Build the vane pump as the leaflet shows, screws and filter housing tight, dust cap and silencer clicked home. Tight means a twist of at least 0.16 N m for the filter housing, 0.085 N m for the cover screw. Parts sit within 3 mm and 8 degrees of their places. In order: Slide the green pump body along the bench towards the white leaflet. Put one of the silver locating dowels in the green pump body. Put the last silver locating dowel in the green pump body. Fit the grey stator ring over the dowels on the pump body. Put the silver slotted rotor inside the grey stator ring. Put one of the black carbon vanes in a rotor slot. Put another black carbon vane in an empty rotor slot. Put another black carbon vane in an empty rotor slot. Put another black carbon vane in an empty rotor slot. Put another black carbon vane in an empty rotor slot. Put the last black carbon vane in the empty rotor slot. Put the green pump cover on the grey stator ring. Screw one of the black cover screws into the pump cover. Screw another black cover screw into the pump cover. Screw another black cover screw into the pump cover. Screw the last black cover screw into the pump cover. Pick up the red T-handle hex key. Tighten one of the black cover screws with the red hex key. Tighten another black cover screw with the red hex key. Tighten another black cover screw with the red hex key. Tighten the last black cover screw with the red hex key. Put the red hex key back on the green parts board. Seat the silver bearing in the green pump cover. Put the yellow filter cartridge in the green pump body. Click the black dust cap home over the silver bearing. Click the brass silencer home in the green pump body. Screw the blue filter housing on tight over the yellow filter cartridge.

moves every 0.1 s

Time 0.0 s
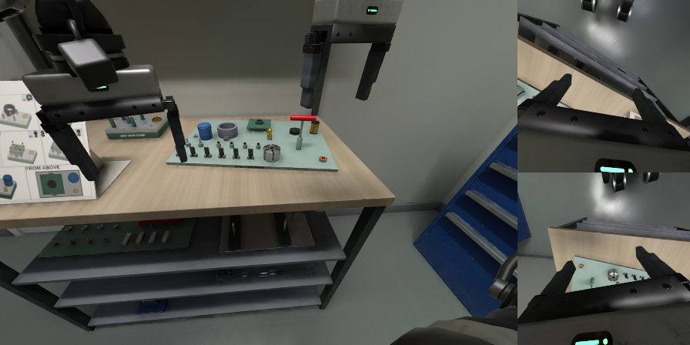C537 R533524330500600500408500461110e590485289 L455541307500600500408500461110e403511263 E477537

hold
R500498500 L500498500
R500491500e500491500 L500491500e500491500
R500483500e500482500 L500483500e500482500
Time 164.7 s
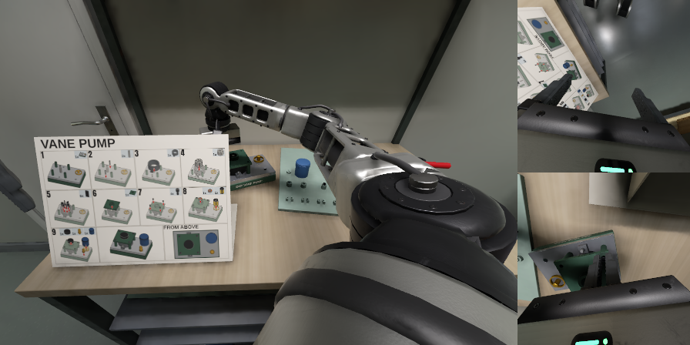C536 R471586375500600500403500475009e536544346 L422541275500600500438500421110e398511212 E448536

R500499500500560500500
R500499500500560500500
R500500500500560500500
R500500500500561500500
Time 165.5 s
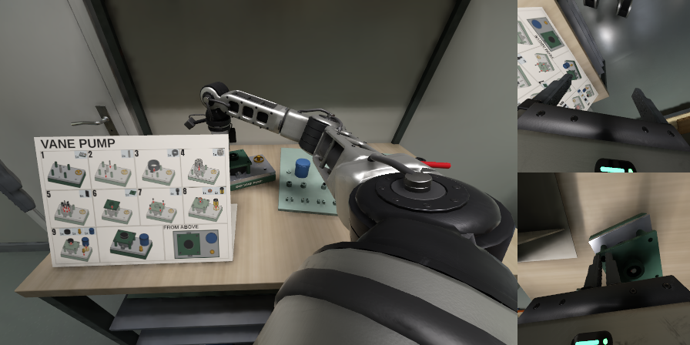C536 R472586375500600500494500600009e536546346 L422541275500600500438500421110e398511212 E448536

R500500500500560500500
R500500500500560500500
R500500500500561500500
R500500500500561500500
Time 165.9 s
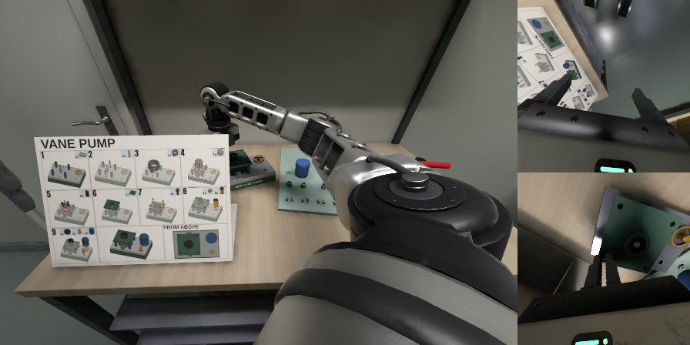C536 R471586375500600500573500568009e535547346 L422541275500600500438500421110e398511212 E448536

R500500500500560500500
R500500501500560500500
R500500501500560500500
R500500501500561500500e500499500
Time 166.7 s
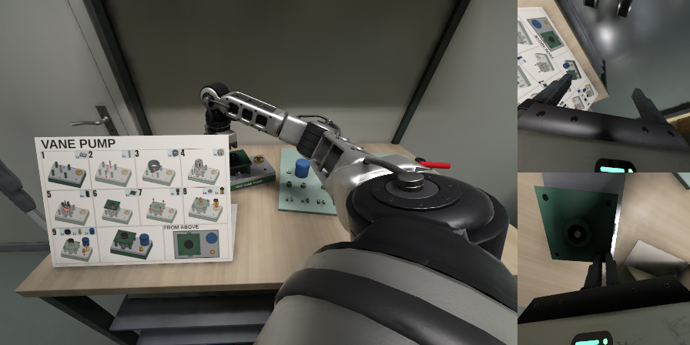C536 R471586375500600500553500415009e535549345 L422541275500600500438500421110e398511212 E448536

R501500500500561500500
R501500500500557500500
R501500500500536500500
hold
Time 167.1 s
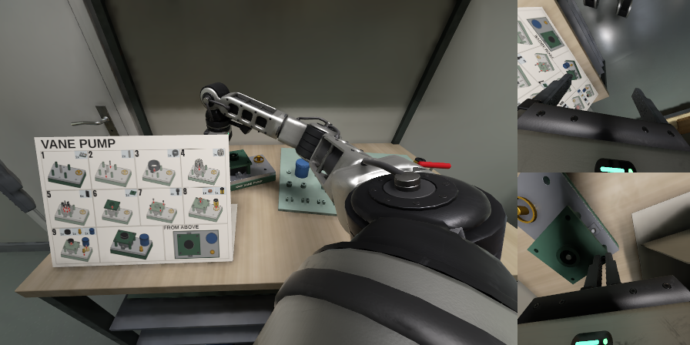C536 R471586375500600500491500400009e534551345 L422541275500600500438500421110e398511212 E448536

hold
hold
R501500500500500499500
hold
hold
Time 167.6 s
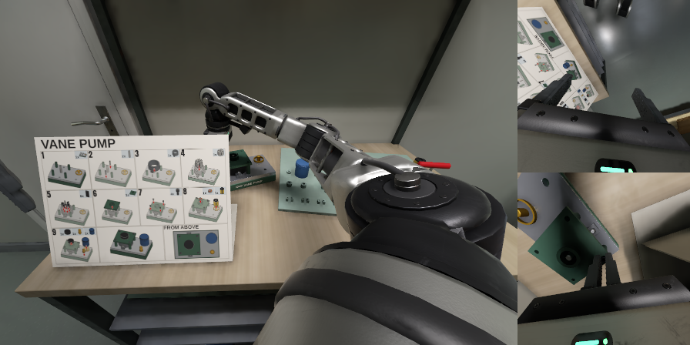C536 R471586375500600500490500401009e534551345 L422541275500600500438500421110e398511212 E448536

R501500500500500500515
R501500500500500500506
hold
hold
hold
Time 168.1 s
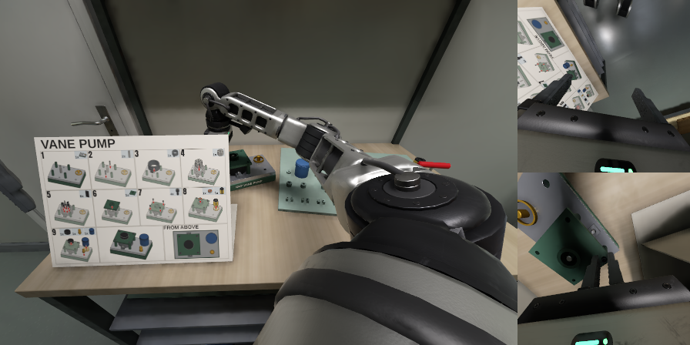C536 R472586375500600500490500401015e534551345 L422541275500600500438500421110e398511212 E448536

hold
R499494500
R502488500500498500500
R517489499500489500500
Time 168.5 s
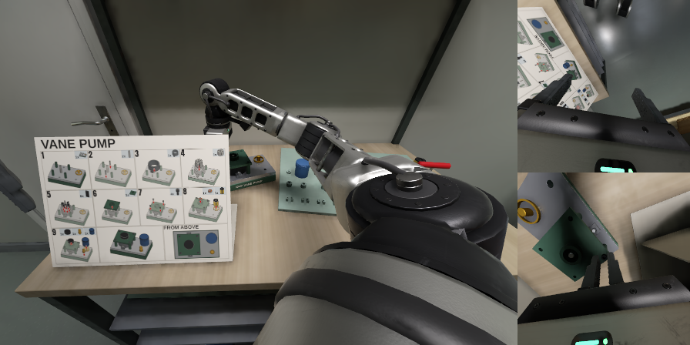C536 R472583375500600500493500400015e534550345 L422541275500600500438500421110e398511212 E448536

R535494498500478500500
R551500497499469500500
R559504497499464500511
R563507496500462500500
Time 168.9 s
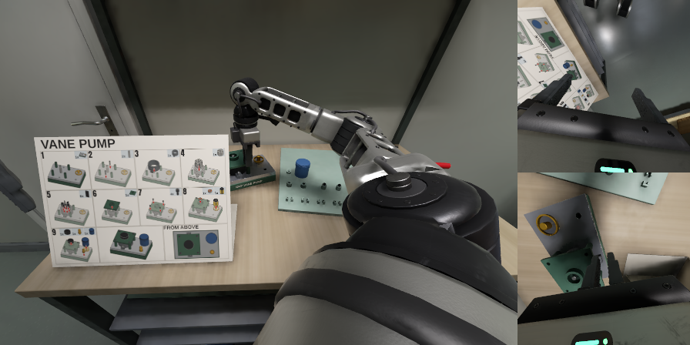C536 R494584374500600500538500408026e554546343 L422541275500600500438500421110e398511212 E448536

R563509496500461500500
R563509496500461500500
R563509496500461500500
R563509496500461500500
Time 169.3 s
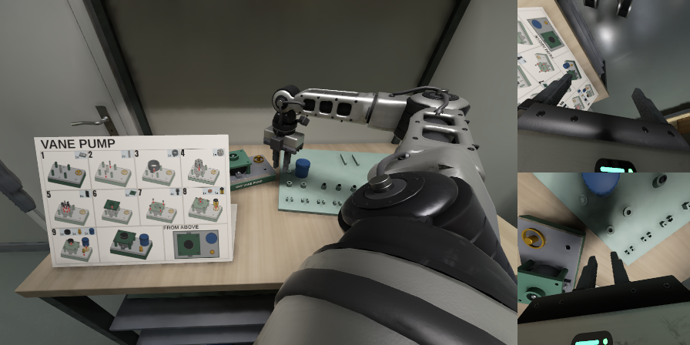C536 R521588372500600500582501443026e577531331 L422541275500600500438500421110e398511212 E448536

R563509497500461499500e530462467
R563510497500461499500e525472468
R563510496499461500500
R563510496499460500500
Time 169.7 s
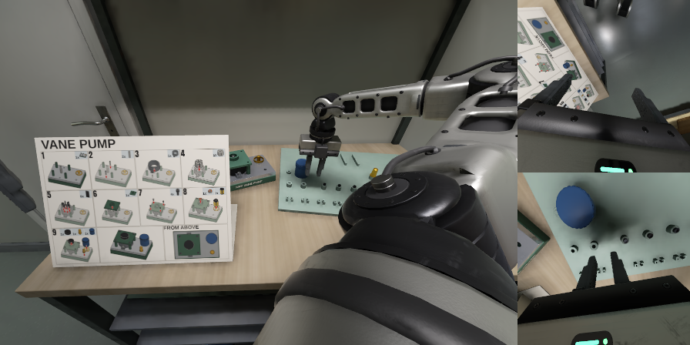C536 R548592370500600500600500496026e589517317 L422541275500600500438500421110e398511212 E448536

R563510497500460500500
R563509497500461500500
R561509496500462500500
R552508496500467500500e510503483
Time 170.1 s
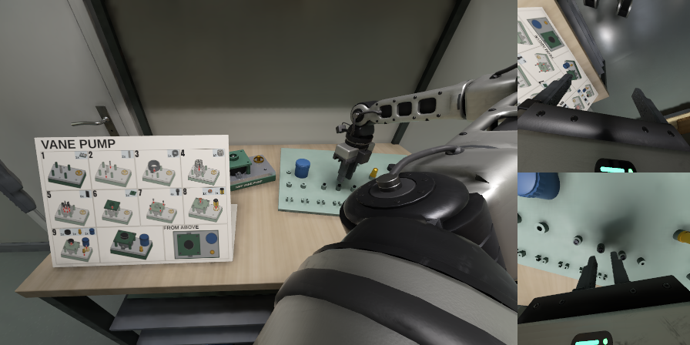C536 R574596369499600500587501549026e594513307 L422541275500600500438500421110e398511212 E448536

R539506497501475499500e508505488
R521504499500486499500
R508501500
R500501500500499500500
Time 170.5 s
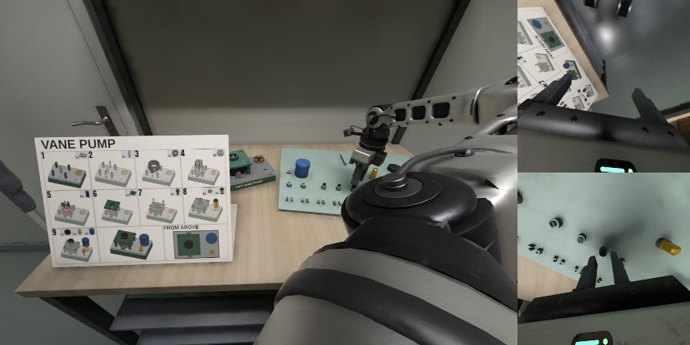C536 R582598368500600500577500564026e596515303 L422541275500600500438500421110e398511212 E448536

hold
hold
hold
hold
Re503507498
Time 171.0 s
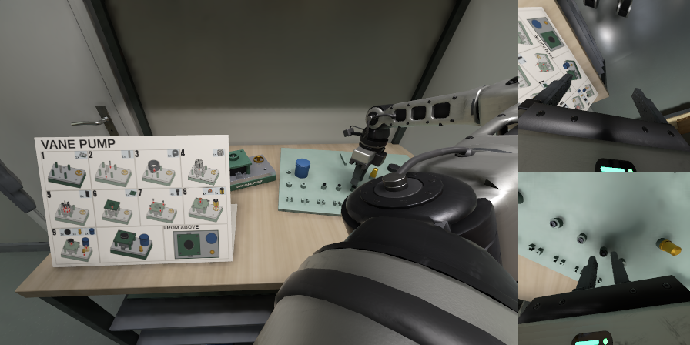C536 R582598368500600500577500564026e596515303 L422541275500600500438500421110e398511212 E448536

Re506515496
Re507519495
Re506519496
Re506520495
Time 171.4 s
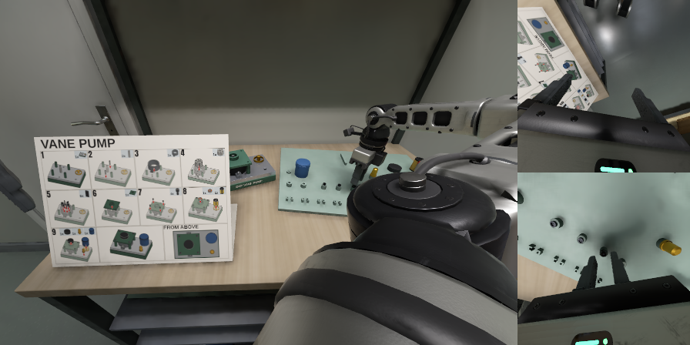C536 R582597368500600500577500564026e599521301 L422541275500600500438500421110e398511212 E448536

Re505520496
R501500500e504521497
Re502513499
hold
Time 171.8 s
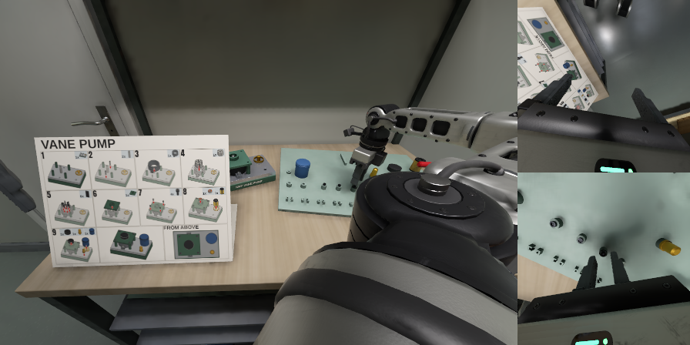C536 R582598368500600500577500564026e601529300 L422541275500600500438500421110e398511212 E448536

hold
hold
R499510499
R499519499
R499516499
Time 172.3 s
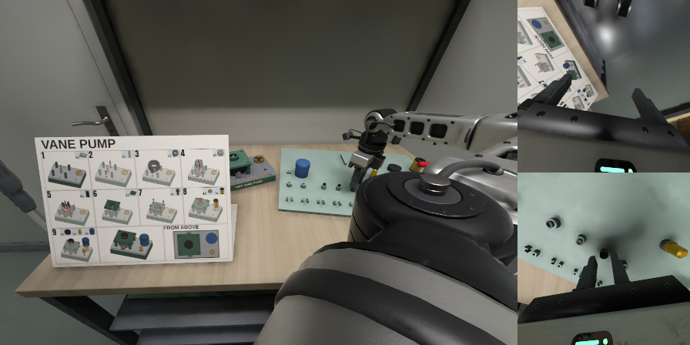C536 R582602368500600500577500564026e600530301 L422541275500600500438500421110e398511212 E448536

R500506500
hold
R500499500500500500474
hold
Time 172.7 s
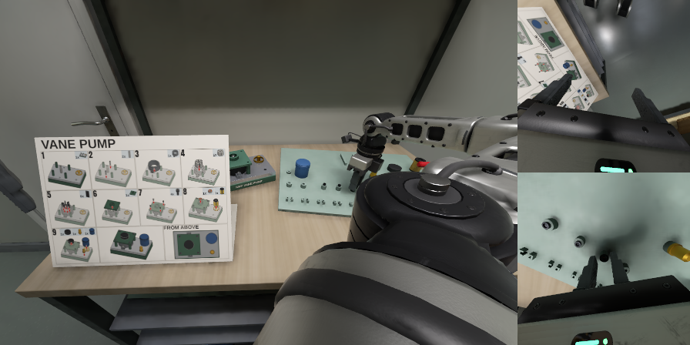C536 R582603368500600500577500564011e600530301 L422541275500600500438500421110e398511212 E448536

R500500500
hold
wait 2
R500486500
R498472501500497500500e501497497
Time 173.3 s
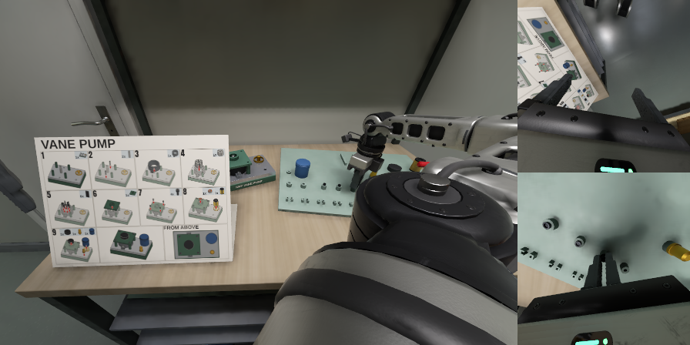C536 R581601368500600500577500564009e600529300 L422541275500600500438500421110e398511212 E448536

R487467504500485500500e499499502
R472472509500471500500e494501514
R457479515499460500500e488502526
R448486518499455500500e483504533
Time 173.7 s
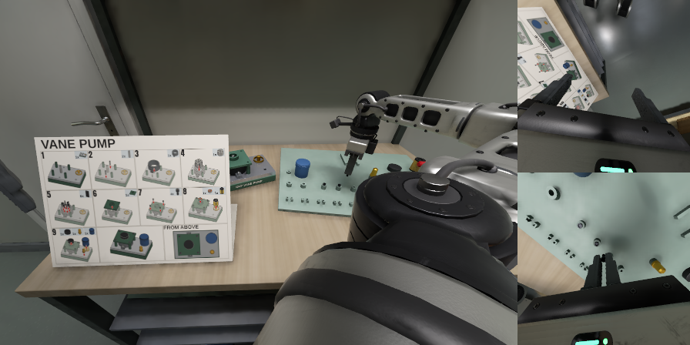C536 R571589372500600500548500588009e598529305 L422541275500600500438500421110e398511212 E448536

R444490519500453500500e479505536
R444493519500453500500
R443494519500453501500
R443496519500454500500
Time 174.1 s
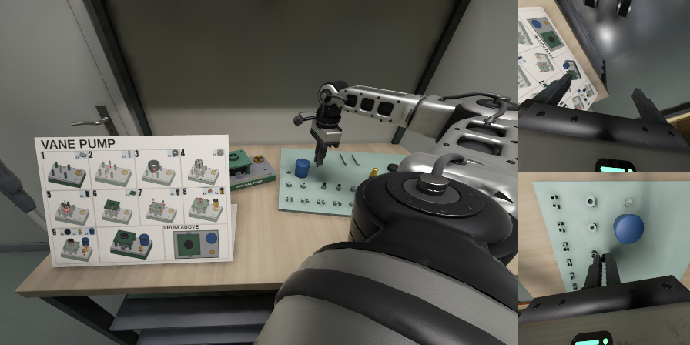C536 R547585380500600499481501598009e588531321 L422541275500600500438500421110e398511212 E448536

R443496519500453500500
R443496519500453500500
R443496519500453501500
R443496519501453501500
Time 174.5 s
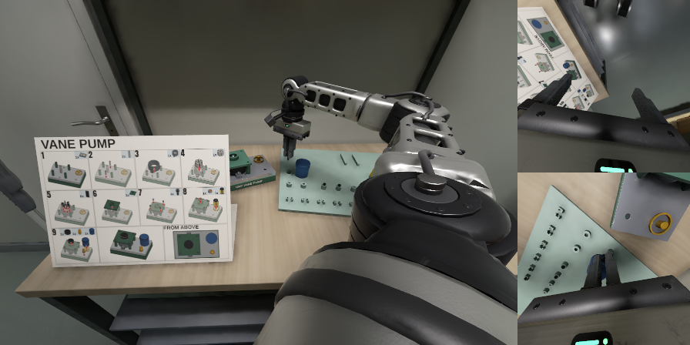C536 R523584388500600499423501564009e571535335 L422541275500600500438500421110e398511212 E448536

R443496519501453501500
R443496519500453500500e445502522
R443496520500453500500e441498517
R445495519501454500500
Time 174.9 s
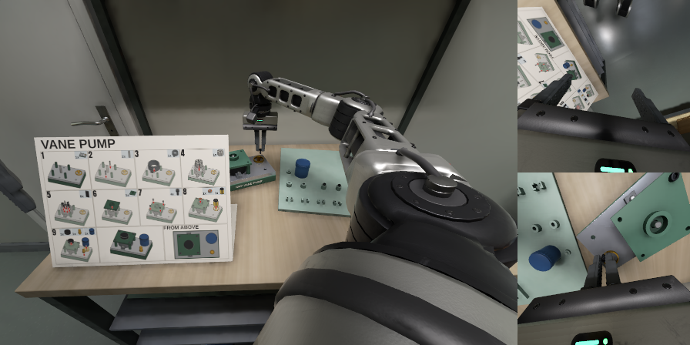C536 R499582396500600499400500500009e548536345 L422541275500600500438500421110e398511212 E448536

R454496515501461500500
R466497512501471500500
R482499507501484501500
R494500503
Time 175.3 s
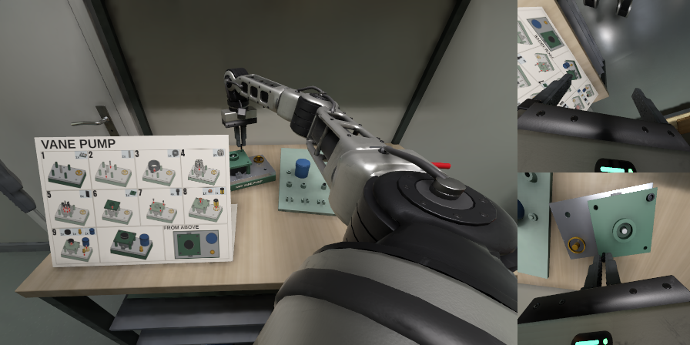C536 R484581401500600499410500457009e529535347 L422541275500600500438500421110e398511212 E448536

hold
hold
hold
R500505500499500500500
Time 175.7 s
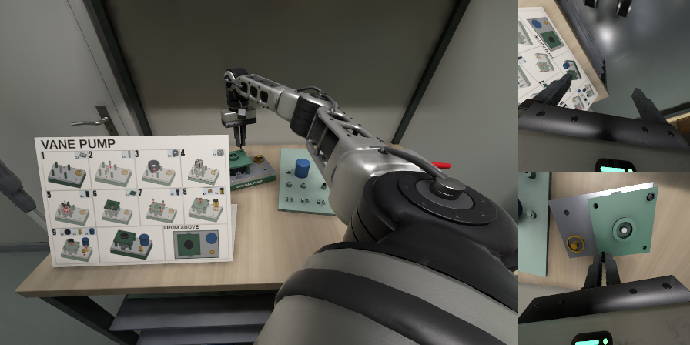C536 R483581402500600500410500457009e529535347 L422541275500600500438500421110e398511212 E448536

R501510501
R500512501499500499500
R500510500
R500506500
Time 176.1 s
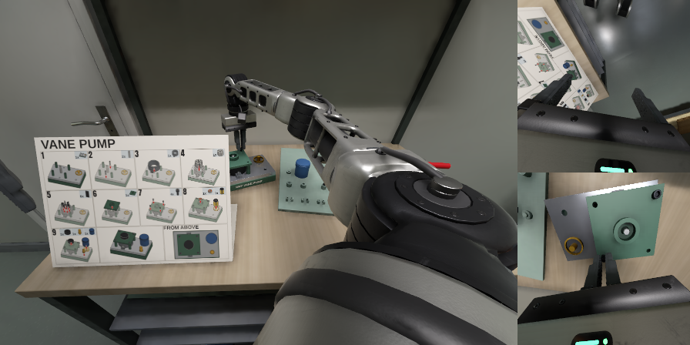C536 R484585402501600498410500457009e528536347 L422541275500600500438500421110e398511212 E448536

hold
R500501500
hold
hold
R500501500500525499500
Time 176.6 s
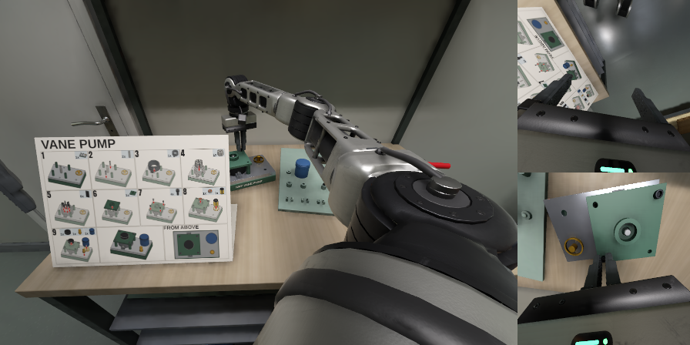C536 R483586402501600498410500457009e528537347 L422541275500600500438500421110e398511212 E448536

R500501500500549499500
R500501500500559499500
R500501500500560499500
R500501500500560499500
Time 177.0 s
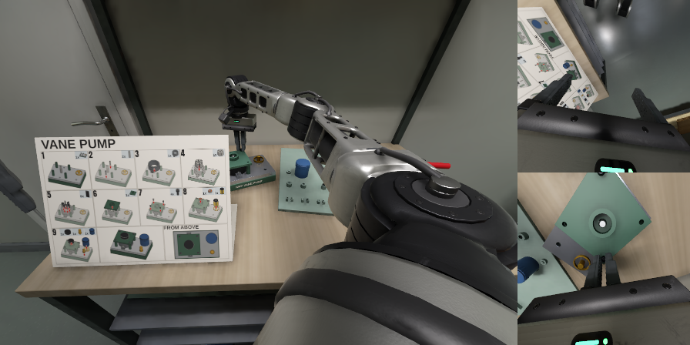C536 R483586402500600498406501533009e528537347 L422541275500600500438500421110e398511212 E448536

R500501500500560498500
R500501500500560498500
R500501500500560498500
R500501500501560499500
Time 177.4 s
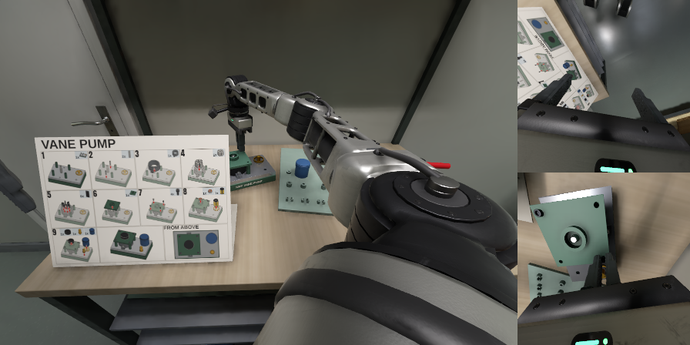C536 R483586402501600498465502594009e528537347 L422541275500600500438500421110e398511212 E448536

R500501500501560499500
R500501500500560499500
R500501500500560498500
R500501500500560498500
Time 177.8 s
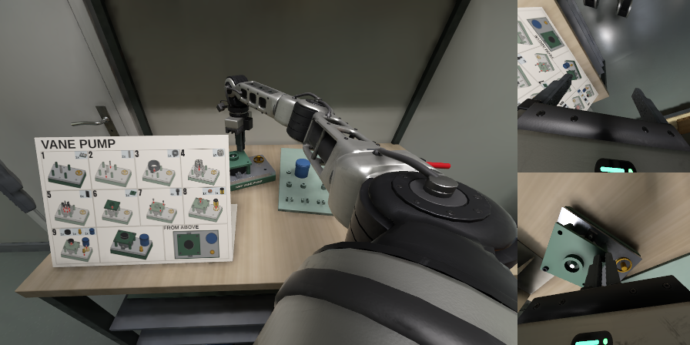C536 R483586402501600498550501587009e528538347 L422541275500600500438500421110e398511212 E448536

R500501499500561499500
R500501499501561499500
R500501499500560498500
R500501499500560498500
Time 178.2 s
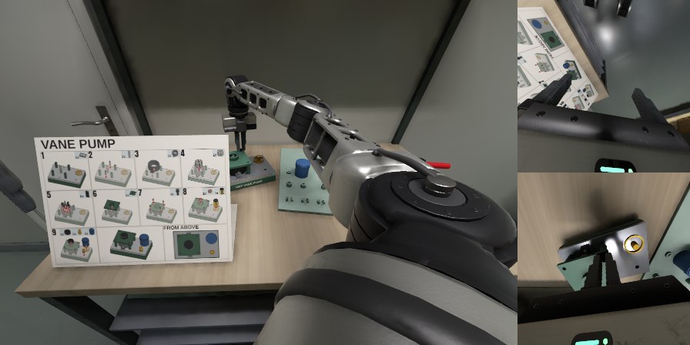C536 R483586402500600498599500516009e528538347 L422541275500600500438500421110e398511212 E448536

R500501499500560498500
R500501499500560499500
R500501499500560499500
R500501499500560498500
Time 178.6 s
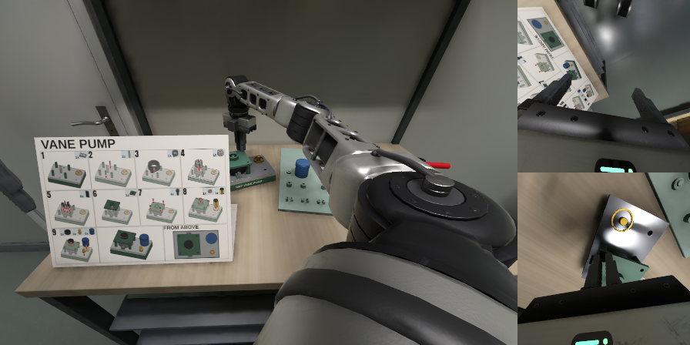C536 R484586402500600498575499434009e528539346 L422541275500600500438500421110e398511212 E448536

R500501499500560498500
R500501499500560499500
R500501500500560499500
R500501500500560499500
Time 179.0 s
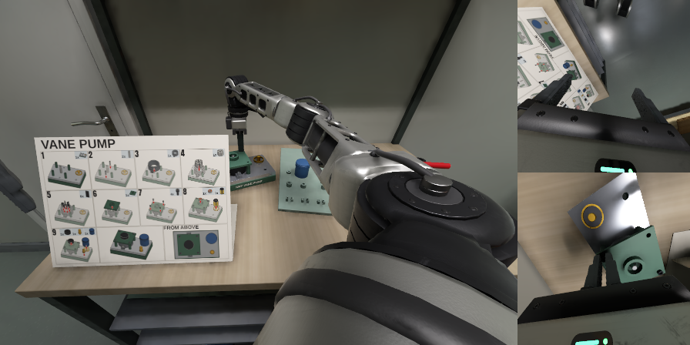C536 R484586402501600498497498400009e527540346 L422541275500600500438500421110e398511212 E448536

R499501500500556499500
R499501500500536499500
hold
R500501500500502500500
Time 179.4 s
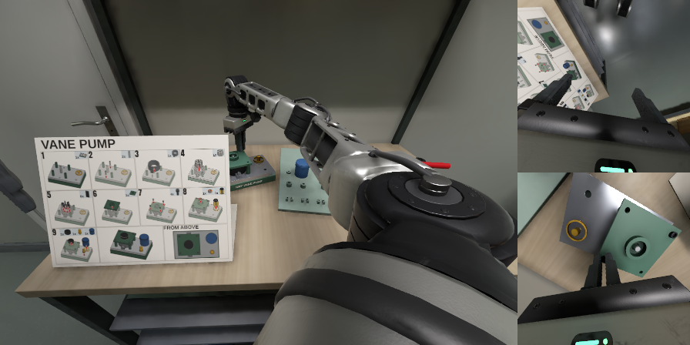C536 R483586402501600498446499416009e527540346 L422541275500600500438500421110e398511212 E448536

hold
hold
R500501500500500500515
R499501500500500500507
